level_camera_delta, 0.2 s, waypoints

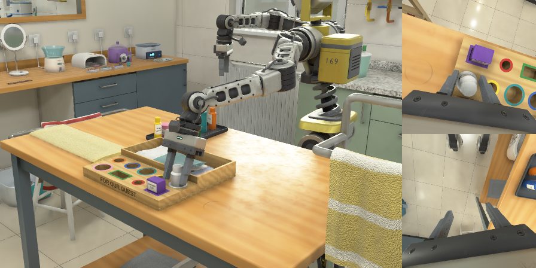R 103 371 2030, 0 100 -1, -29 -1 -96, 75. L -65 501 1165, -24 92 -30, -78 0 62, 48. Base. Camera 553, 0 31 95, 100 -1 0

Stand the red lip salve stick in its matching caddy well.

R500500500 L501500500500500500500 B500500500
